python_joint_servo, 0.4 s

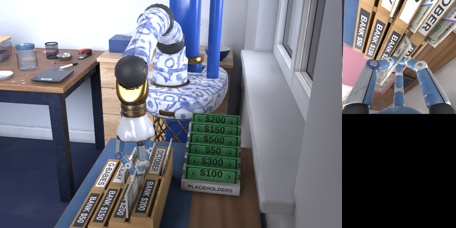R joints -10 62 -4 46 7 70 -93, 697 105 150, 4 6 -100, -15 99 5, 0, tips 0 -11 146, 5 3 146, -5 3 146. Torso joints 528. Base. Camera 1454 405 650, -88 -25 -39, -28 96 1
arm.servo_j([-0.173, 1.081, -0.077, 0.800, 0.129, 1.215, -1.623])
arm.gripper.move(0.000)
arm.move_thumb(0.000, -0.011, 0.146)
arm.move_index(0.005, 0.003, 0.146)
arm.move_middle(-0.005, 0.003, 0.146)
torso.move(0.528)
base.move(0.000, 0.000, 0.000)

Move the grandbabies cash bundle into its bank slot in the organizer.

arm.servo_j([-0.171, 1.065, -0.074, 0.857, 0.130, 1.161, -1.631])
arm.gripper.move(0.022)
arm.move_thumb(0.000, 0.011, 0.132)
arm.move_index(-0.020, -0.012, 0.123)
arm.move_middle(0.020, -0.012, 0.123)
